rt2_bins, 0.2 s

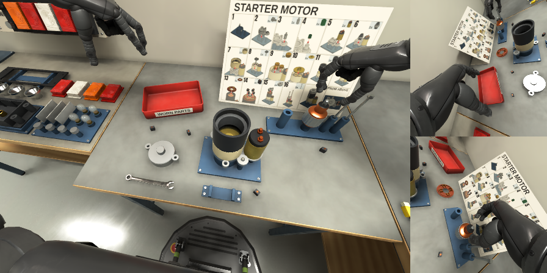R 499 -241 978, 2 2 -100, 70 71 3, 44, tips 15 17 124, 24 76 125, 6 77 125, -10 40 66, -22 39 60. L 459 276 1065, 0 0 -100, -57 82 0, 95, tips 15 8 124, 24 -101 126, 7 -102 125, -10 -40 66, -22 -39 60. Base. Camera 139 14 1267, 53 12 -84, 17 -98 -3

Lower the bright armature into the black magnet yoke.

0 130 128 114 128 126 126 137 128 128 128 128 128 128 128 128 128 128 128 128 128 128 128 128 128 128 128 128 128 3 128 128 128 128 128 128 128 128 128 128 128 128 128 128 128 128 128 128
